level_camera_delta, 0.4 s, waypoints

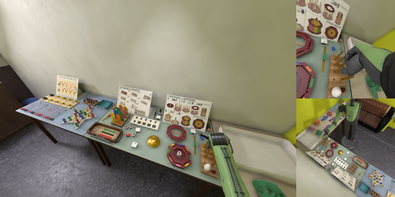R 413 648 360, 0 100 -3, 73 2 68, 18, tips 15 31 124, 23 63 126, 6 63 125, -10 40 66. Base. Camera 1609, 0 58 82, 100 0 0

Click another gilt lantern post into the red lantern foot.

R522512501503506499501t500501500i500500500m500500500r500500500 B500500500
